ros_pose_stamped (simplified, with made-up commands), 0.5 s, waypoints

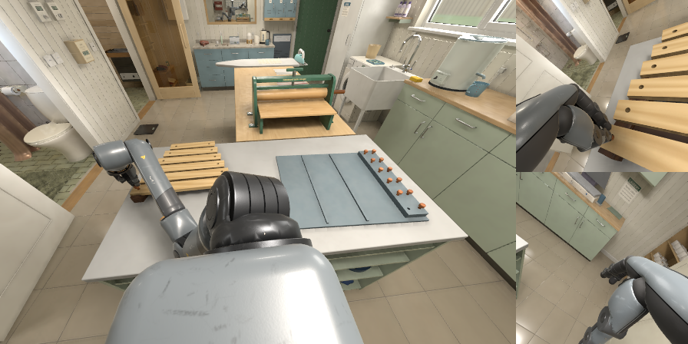R 586 -69 339, 0 0 -100, 100 0 0, 96, tips 17 -13 122, 29 106 123, 6 107 125, -18 107 121. L -362 585 88, 1 0 -100, 72 -69 1, 0, tips 17 -39 124, 24 -52 125, 6 -49 123, -13 -40 67. Base. Head 83 45. Camera 61 80 587, 8 71 -70, 99 -12 0
right_pose: {position: {x: 0.5862, y: -0.0691, z: 0.3391}, orientation: {x: -0.707, y: -0.707, z: 0.000, w: 0.001}}
right_gripper: {position: 0.0960}
right_thumb: {thumb_x: 0.0168, thumb_y: -0.0127, thumb_z: 0.1219}
right_index: {index_x: 0.0291, index_y: 0.1060, index_z: 0.1235}
right_middle: {middle_x: 0.0056, middle_y: 0.1070, middle_z: 0.1246}
right_ring: {ring_x: -0.0180, ring_y: 0.1068, ring_z: 0.1211}
left_pose: {position: {x: -0.3616, y: 0.5849, z: 0.0877}, orientation: {x: 0.920, y: 0.393, z: 0.004, w: 0.002}}
left_gripper: {position: 0.0000}
left_thumb: {thumb_x: 0.0170, thumb_y: -0.0387, thumb_z: 0.1240}
left_index: {index_x: 0.0239, index_y: -0.0521, index_z: 0.1250}
left_middle: {middle_x: 0.0056, middle_y: -0.0488, middle_z: 0.1228}
left_ring: {ring_x: -0.0131, ring_y: -0.0401, ring_z: 0.0669}
base: {forward: 0.0000, left: 0.0000, turn_left: 0.000}
head: {pan: 1.451, tilt: 0.781}

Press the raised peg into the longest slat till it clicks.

right_pose: {position: {x: 0.5858, y: -0.0682, z: 0.3393}, orientation: {x: -0.707, y: -0.707, z: 0.000, w: 0.000}}
left_pose: {position: {x: -0.3613, y: 0.5859, z: 0.0616}, orientation: {x: 0.920, y: 0.392, z: 0.004, w: 0.003}}
left_thumb: {thumb_x: 0.0189, thumb_y: -0.0591, thumb_z: 0.1158}
left_index: {index_x: 0.0228, index_y: -0.0404, index_z: 0.1207}
left_middle: {middle_x: 0.0056, middle_y: -0.0422, middle_z: 0.1197}
left_ring: {ring_x: -0.0131, ring_y: -0.0402, ring_z: 0.0631}
base: {forward: 0.0000, left: 0.0001, turn_left: 0.000}
